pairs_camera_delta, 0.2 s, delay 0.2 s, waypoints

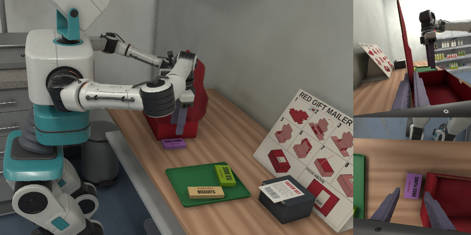R 0 31 1384, -13 84 53, -28 -54 79, 60. L 28 -129 1608, 29 46 -84, -95 2 -31, 8. Base. Camera 748, 10 -89 -45

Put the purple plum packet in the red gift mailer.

R: position x=-3 y=+16 z=+11 rotation rx=-0.1 ry=-0.2 rz=+0.0 | L: position x=+0 y=+0 z=+0 rotation rx=-0.1 ry=-0.2 rz=+0.3 grip=-8 | base forward=+0 left=+0 turn_left=+0.0
